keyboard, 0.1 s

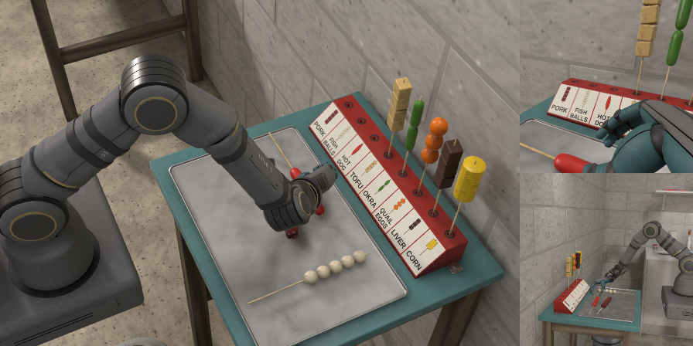R 90 1038 863, -23 74 63, 91 -7 41, 30, tips 13 18 105, 20 60 106, 5 60 105. Base. Camera 1099, 0 77 64, 100 0 0

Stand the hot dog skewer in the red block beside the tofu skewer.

> d1 f5 x1
